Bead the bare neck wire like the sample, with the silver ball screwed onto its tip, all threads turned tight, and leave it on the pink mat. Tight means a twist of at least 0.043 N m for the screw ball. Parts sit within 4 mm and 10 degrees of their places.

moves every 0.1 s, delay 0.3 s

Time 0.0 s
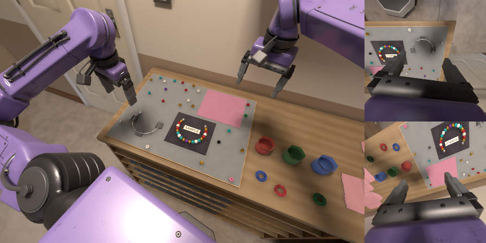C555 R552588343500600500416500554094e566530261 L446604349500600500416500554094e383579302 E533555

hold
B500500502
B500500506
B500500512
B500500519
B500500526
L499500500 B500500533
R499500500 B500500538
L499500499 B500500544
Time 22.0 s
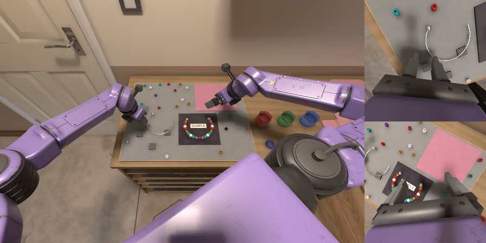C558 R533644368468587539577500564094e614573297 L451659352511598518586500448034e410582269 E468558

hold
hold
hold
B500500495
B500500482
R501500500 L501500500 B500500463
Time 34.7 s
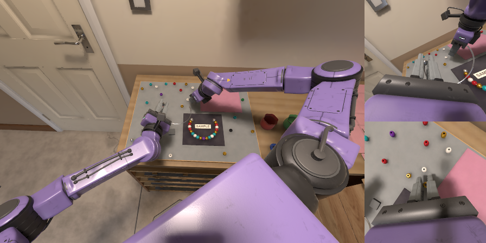C558 R509660383470589534574499568014e593575327 L478634356518514597581554477014e403611252 E468558

R487451452487502480500
R485461447487502481500
R485475450489502484500
R488486459491502487500
R493494474
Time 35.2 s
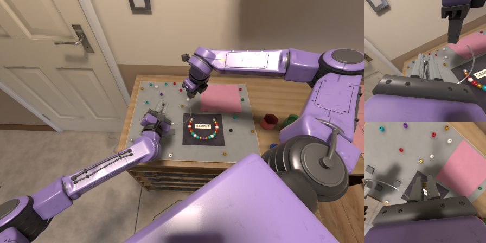C558 R505636368494598519574492566014e586569332 L478634356518514597581554477014e403611252 E468558

R497498487
hold
hold
hold
hold
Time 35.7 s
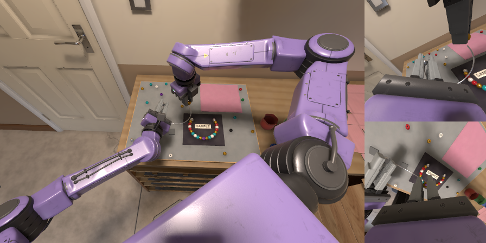C558 R502631355508599510574487566014e580566336 L478634356518514597581554477014e403611252 E468558

hold
R498504502
R497508504499500500500
R498511503
R501512500
R504512497500500501500
R505511496500501502500
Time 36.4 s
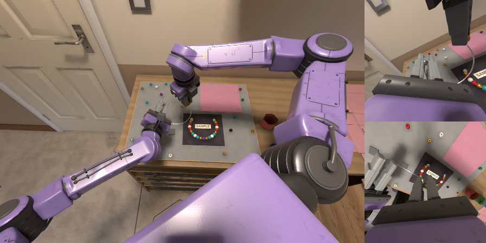C558 R501633355508599509574488566014e578566336 L478634356518514597581554477014e403611252 E468558

R505509496500501503500
R503507497500502504500
R503506498501502505500
R502505498501501505500
R502504499501501504500
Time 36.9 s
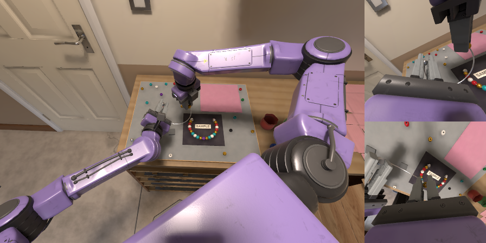C558 R503638354506599509575490565014e581568335 L478634356518514597581554477014e403611252 E468558

hold
hold
hold
R500500499500500500516
hold
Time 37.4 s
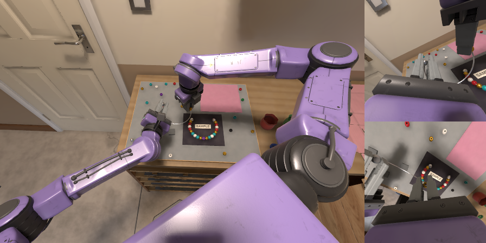C558 R503639354501600510577493564014e584569333 L478634356518514597581554477014e403611252 E468558

hold
R500499500
R499498501
R495491503
R492485509
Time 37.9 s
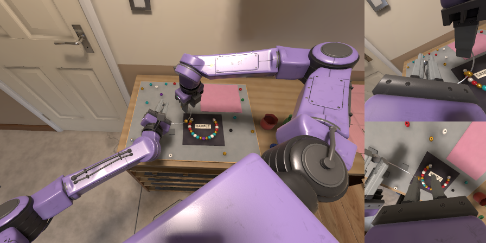C558 R503639354501600510577493564030e584569333 L478634356518514597581554477014e403611252 E468558

R488490525502499503500
R487501542505499506500
R488516556508498509500
R490526562510498511500
R492534564510498512500
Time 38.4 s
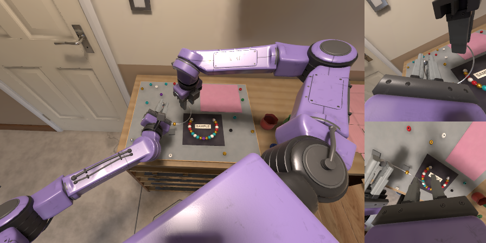C558 R501636358499599511577494564030e582568335 L478634356518514597581554477014e403611252 E468558

R492537563511498512500e493519503 L500500500
R492540561511498512500e489521505
R492542560511498512500e487524505
R492542559511497512500
R493541556510498512500
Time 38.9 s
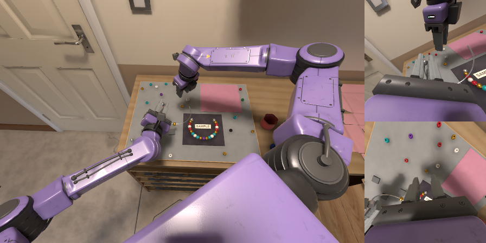C558 R496648383484596523576497565030e578574337 L478634356518514597581554477014e403611252 E468558

R495535547509498510500
R496527535507499508500
R498516521
hold
R500502503502500501500
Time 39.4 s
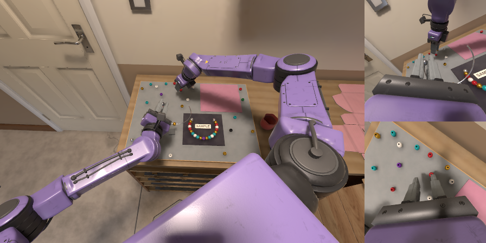C558 R493664406469589534574500568030e571583339 L478634356518514597581554477014e403611252 E468558

hold
hold
hold
R500506500
R500512500
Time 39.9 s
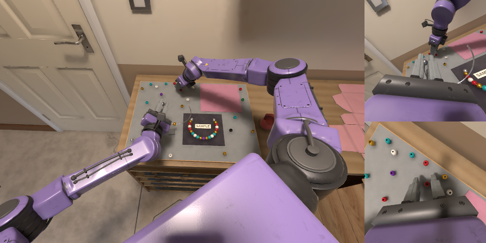C558 R493666410466587537573500568030e569585339 L478634356518514597581554477014e403611252 E468558

R500516500
R500514500
R500509500
hold
hold
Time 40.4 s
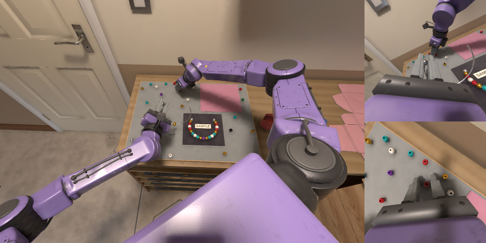C558 R493670410466587537573500568030e568586339 L478634356518514597581554477014e403611252 E468558

hold
R500500500500500500470
hold
hold
hold
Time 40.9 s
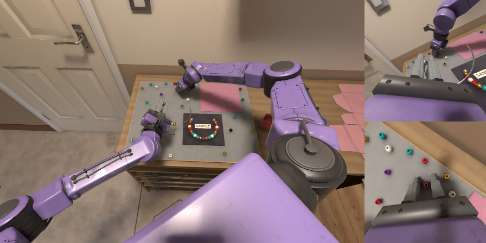C558 R493672410466586537573500568028e568587339 L478634356518514597581554477014e403611252 E468558

R500498500
R500490499
R500479497499500499500
R502466486497500496500
R504458472495501493500
R506455457493501490500
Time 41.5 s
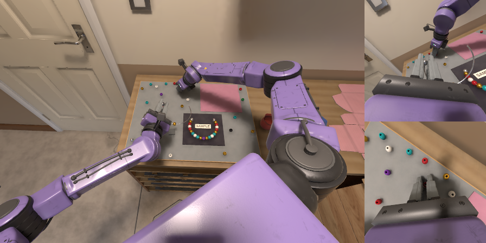C558 R493670409466586537573500568013e569586339 L478634356518514597581554477014e403611252 E468558

R507457447491502487500
R508459441490502486500
R508461439489502485500
R509463437489502485500e507482497
R509465436489502484500e504484498
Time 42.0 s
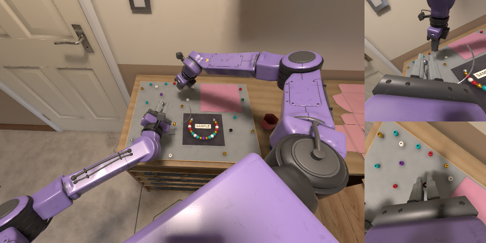C558 R495654396477592530574497567013e576575338 L478634356518514597581554477014e403611252 E468558

R510466435489502484500
R509468437489502485500
R508474446491501487500
R506481458493501490500
R504489475
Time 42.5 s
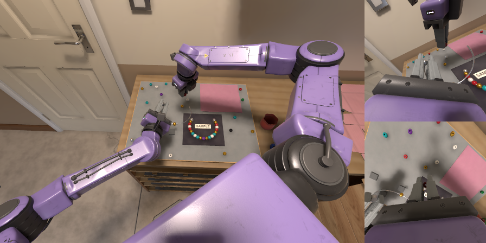C558 R499639370497599517575491566013e579568336 L478634356518514597581554477014e403611252 E468558

R502495487497501497500
hold
R500500499
hold
hold
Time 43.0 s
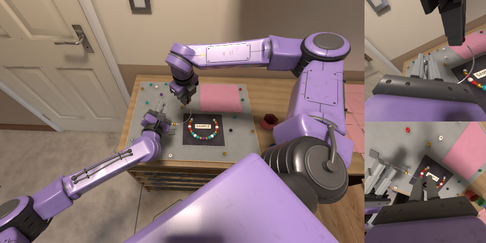C558 R501633357508599509574488566013e578566337 L478634356518514597581554477014e403611252 E468558

R501505497
R503509494
R505513493500500501500
R506512494
R505510496500501503500
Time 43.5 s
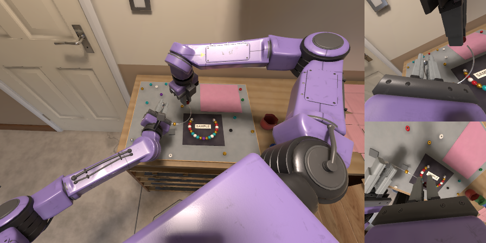C558 R501634356508599509575488566013e578566337 L478634356518514597581554477014e403611252 E468558

R504508497500501504500
R503507497500502506500
R503506497500501506500
hold
hold
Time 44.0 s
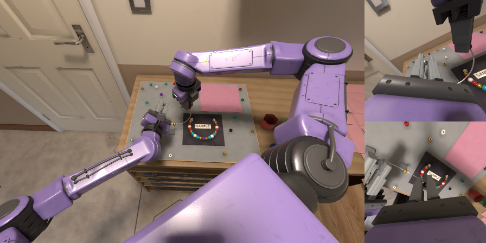C558 R503638354505599509575491565013e582568335 L478634356518514597581554477014e403611252 E468558

hold
hold
R500500500500501500516
R500500500
hold
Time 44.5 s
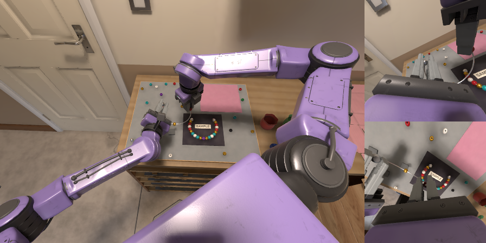C558 R503639354500600509576494564013e584569333 L478634356518514597581554477014e403611252 E468558

hold
R499499500
R496491503
R491480504501500500500
R486465496503501502500
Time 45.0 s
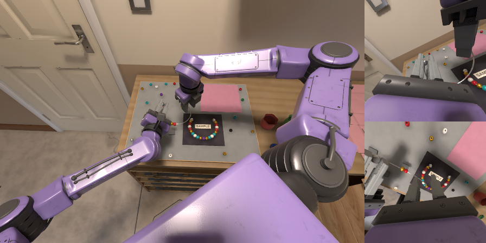C558 R503639354500600509577494564029e584569333 L478634356518514597581554477014e403611252 E468558

R482455483505502504500 L497500500
R478460464508504507500 L486500503
R477473451509505508500 L472499506
R476499445510505509500 L461499509
R477522448510505509500e484510510 L459500510
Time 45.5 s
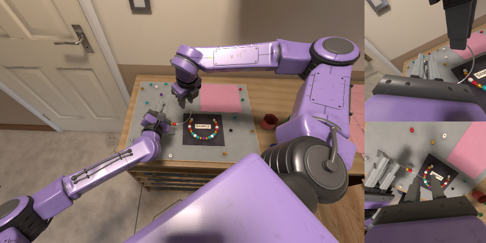C558 R499628351498599512578494562029e583565334 L478634356518514597581554477014e403611251 E468558

R480543456509505509500 L470500507
R484555464509505509500 L484500504
R487562469509505509500
R488564471509505509500 L500500500500499500500
R488564472509505509500 L500500500
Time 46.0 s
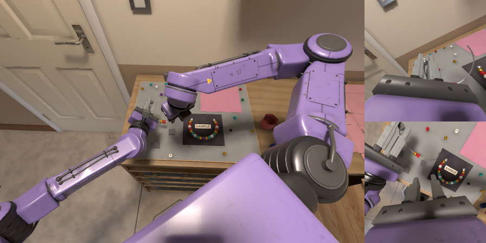C558 R490633332488595527583495555029e576569338 L464634360518514597581554477014e397608248 E468558

R488562474508505508500
R490553478507504507500
R493541483506503506500
R497524490
R499512495
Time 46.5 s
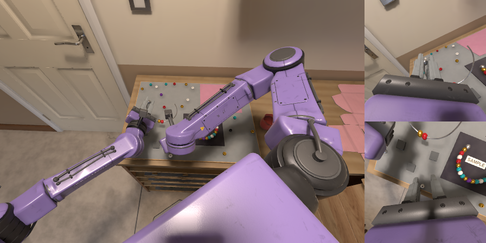C558 R484659320479589540587498549029e560582342 L464634360517514597581554478014e397608248 E468558

hold
hold
hold
hold
R500506500
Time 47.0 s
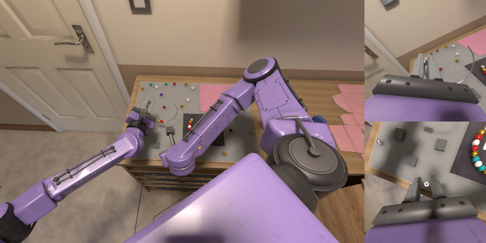C558 R483667317476586544588500547029e555587342 L464634360517514597581554478014e397609248 E468558

R500512500
R500516500e499511498
R500515500e499510498
Re500508498
L500499500
R500501499
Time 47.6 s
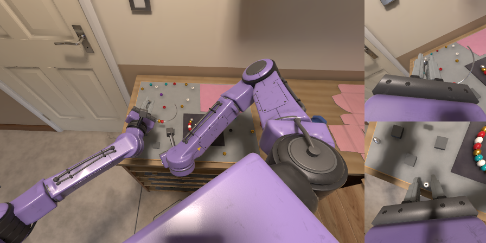C558 R483671317477587544588500547029e555589341 L464634360517514597581554478014e397608248 E468558

hold
R500500500500500500470
R500500500
hold
hold
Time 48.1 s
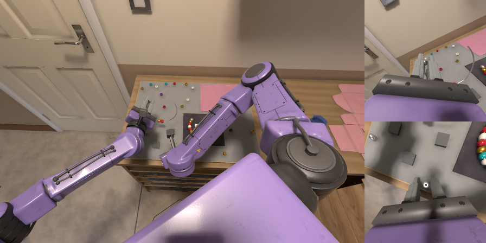C558 R483672317476587544588500547024e555590341 L464634360517514597581554478014e396608248 E468558

R500499500
R500491500
R501481501500500499500
R504468509497499497500
R508459519495497494500
R513456531492495491500
R517457539490494488500
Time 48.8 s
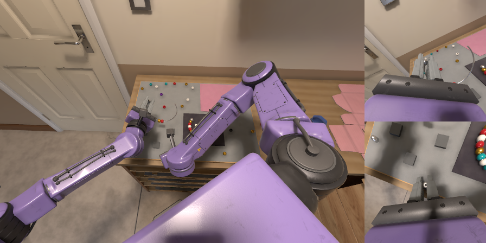C558 R483669317477587544588500547014e557587342 L464634360517514597581554478014e396608248 E468558

R519459544488494487500
R520460546488494487500
R520461546487493487500
R521463547487493487500
R522465548487493487500
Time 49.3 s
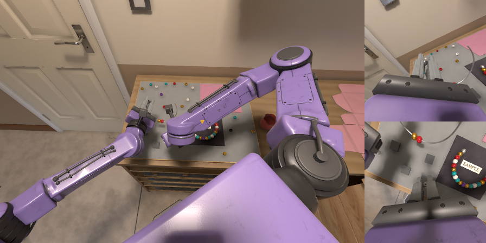C558 R489651331487594531584494554014e573573339 L464634360517514597581554478014e396608248 E468558

R521468547488493487500
R518474540491494489500
R513481530493496492500 L502500499
R508489517496498495500 L514500496
L528500493
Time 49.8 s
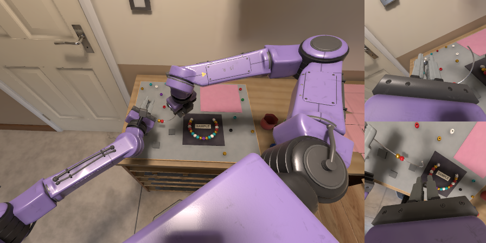C558 R498637351503599514577489563014e578565336 L464634360517514597581554478014e396608248 E468558

L540499490
L541499490
L530499492
L516500496500501500500
hold
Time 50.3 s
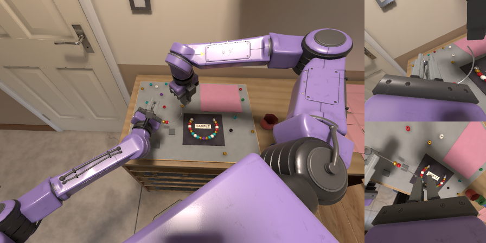C558 R501633357508599509575488565014e577564337 L472634358517514598581554478014e401610251 E468558

hold
hold
hold
R502504497
R504509495
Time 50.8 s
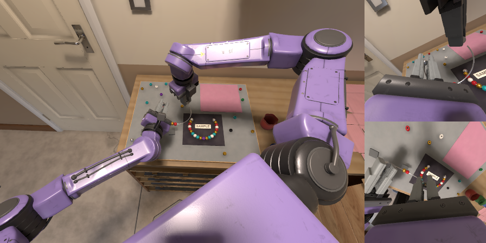C558 R501633357508599509575488565014e578564337 L478634356518514597581554477014e403610252 E468558

R505512493500500501500
R506513494
R505510496500501503500
R504509497500501504500
R503507497500502505500
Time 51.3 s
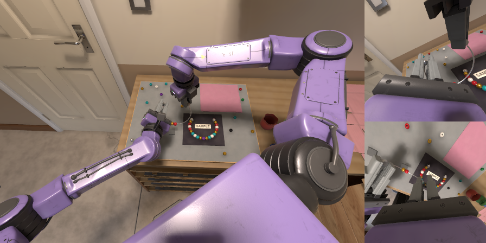C558 R502636355508599509575488565014e579565336 L478634356518514597581554477014e403610252 E468558

R503506498500502506500
hold
hold
R500500499
hold
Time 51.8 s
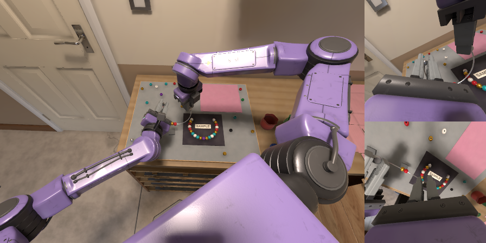C558 R503639354502600509577493564014e584567334 L478634356518514597581554477014e403610252 E468558

hold
hold
R500500500501500500516
hold
hold
